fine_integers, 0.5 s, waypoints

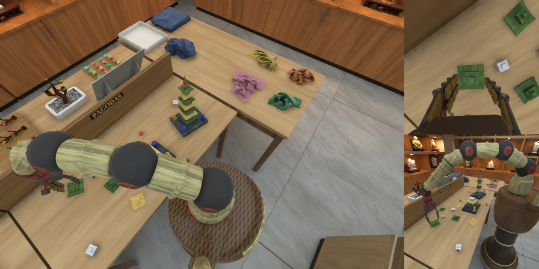R 752 203 842, -1 -1 -100, -67 -74 1, 68. Base. Camera 11 135 1832, 21 -45 -87, -90 -43 1
75249,20318,84181,29210,-11309,-99,6846,0,0,0

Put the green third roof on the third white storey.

75128,20486,81365,29187,-11298,-124,5446,7,11,1
